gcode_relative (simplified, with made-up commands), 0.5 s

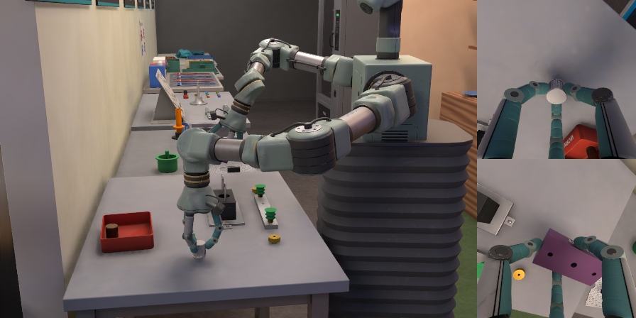R 520 -115 131, 41 6 -91, 19 -98 2, 59, tips 0 -34 146, 34 20 147, -33 20 147. L 513 398 43, 0 0 -100, 32 95 0, 25, tips 0 21 146, 18 -10 146, -18 -10 146. Base. Camera 311 1575 579, 9 -96 -27, -100 -9 -1

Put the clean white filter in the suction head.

T1 G91 G1 X0.0 Y0.0 Z0.0 A0.0 B0.0 C0.0 S43.5
T2 G91 G1 X-2.4 Y-23.5 Z101.5 A0.0 B0.0 C0.0 S10.5
T2 M100 (thumb) 0.0 -1.1 -0.2
T2 M100 (index) -1.2 0.5 -1.1
T2 M100 (middle) 1.2 0.4 -0.8
